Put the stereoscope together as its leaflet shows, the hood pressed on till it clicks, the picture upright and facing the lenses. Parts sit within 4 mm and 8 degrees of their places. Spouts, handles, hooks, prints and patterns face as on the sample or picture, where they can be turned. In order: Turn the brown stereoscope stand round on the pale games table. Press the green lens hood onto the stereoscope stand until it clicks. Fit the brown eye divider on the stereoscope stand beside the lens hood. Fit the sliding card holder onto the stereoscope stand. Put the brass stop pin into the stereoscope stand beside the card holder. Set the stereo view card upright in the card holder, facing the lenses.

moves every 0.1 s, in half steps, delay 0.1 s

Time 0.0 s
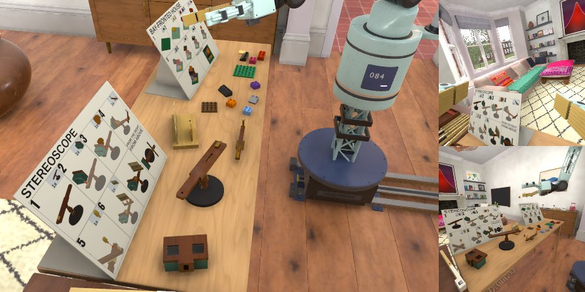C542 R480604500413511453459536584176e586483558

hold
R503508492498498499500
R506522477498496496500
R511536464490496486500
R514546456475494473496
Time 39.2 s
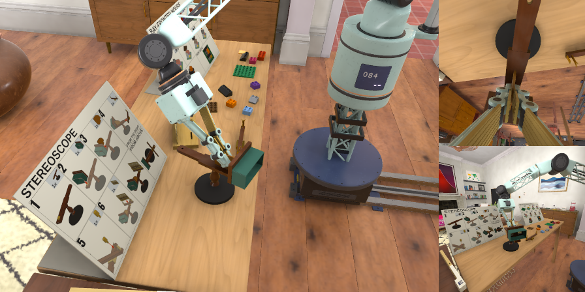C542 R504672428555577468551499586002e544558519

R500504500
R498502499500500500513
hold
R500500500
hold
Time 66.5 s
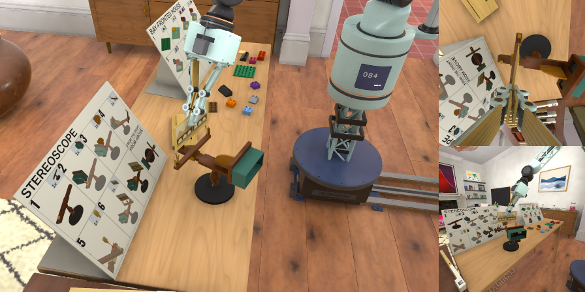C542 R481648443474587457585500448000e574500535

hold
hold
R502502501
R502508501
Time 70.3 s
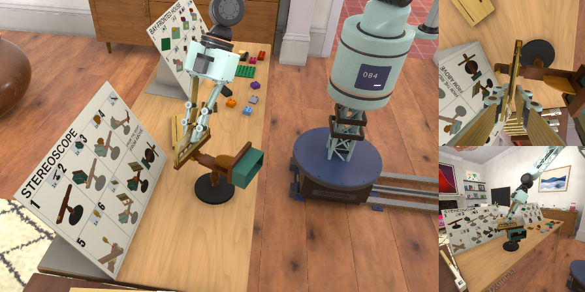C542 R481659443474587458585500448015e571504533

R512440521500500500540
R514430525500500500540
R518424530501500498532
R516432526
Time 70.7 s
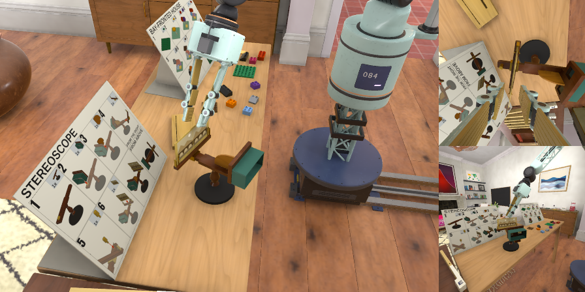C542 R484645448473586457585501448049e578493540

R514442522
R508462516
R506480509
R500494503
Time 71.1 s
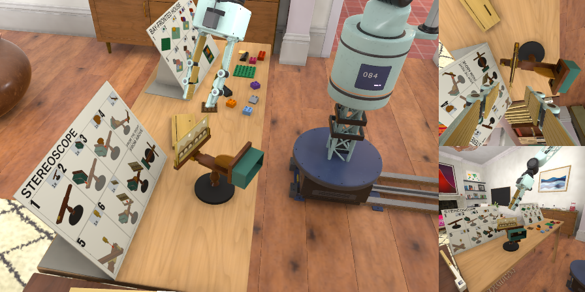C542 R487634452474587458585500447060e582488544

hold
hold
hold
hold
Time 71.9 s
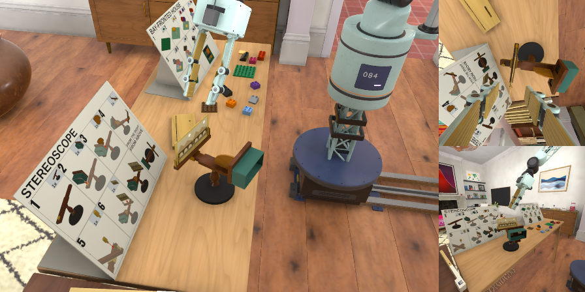C542 R487634453474587458585500447060e583487544

hold
hold
hold
hold
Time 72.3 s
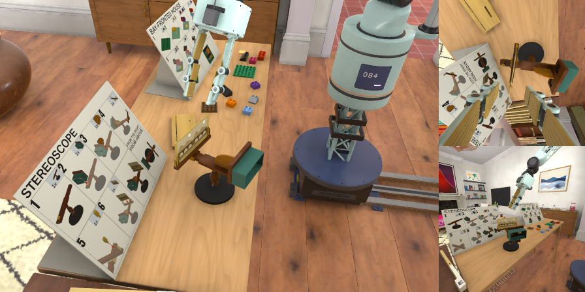C542 R487634452474587458585500447060e583487544

done
